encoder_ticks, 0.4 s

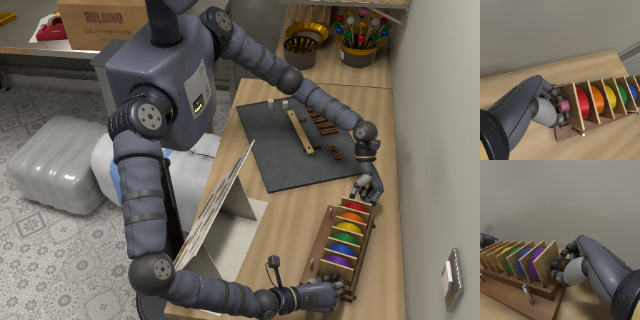R joints 40 54 -86 79 -128 -26 -118, 554 -212 67, 24 79 -56, 94 -5 32, 13, tips 15 28 125, 15 68 126, 7 43 74, -10 40 66, -22 39 60. L joints 40 26 -50 69 75 -56 41, 573 64 67, -37 -71 -60, -88 6 48, 13, tips 14 -26 125, 15 -65 125, 6 -43 74, -10 -40 66, -21 -39 60. Torso joints 845. Base. Camera 595 -914 1170, -27 67 -69, 94 33 -4
2508,2663,1074,2943,593,1754,705,13,15,28,125,15,68,126,7,43,74,-10,40,66,-22,39,60,2501,2342,1483,2833,2901,1416,2516,13,14,-26,125,15,-65,125,6,-43,74,-10,-40,66,-21,-39,60,845,0,0,2048

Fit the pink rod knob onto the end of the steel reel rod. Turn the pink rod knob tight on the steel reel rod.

2602,2673,980,2961,563,1828,856,0,17,52,117,19,46,118,7,43,71,-10,40,63,-21,39,57,2399,2392,1502,2961,2796,1624,2467,0,17,-49,117,18,-45,118,6,-43,71,-10,-40,63,-20,-39,58,845,0,0,2048
